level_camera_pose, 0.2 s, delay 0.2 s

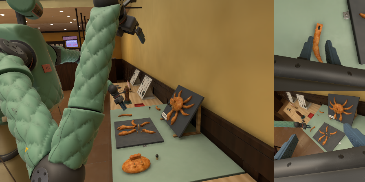R -25 -52 746, 27 45 85, 84 32 -43, 110. L -144 533 1495, 48 86 -13, -26 0 -96, 29. Camera 1469, -1 24 97, 100 6 0
R494487437527545585584532457110 L464633624548586487474500404029

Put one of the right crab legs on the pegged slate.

R494487436527545585584532457110 L464633625548586487474500404029
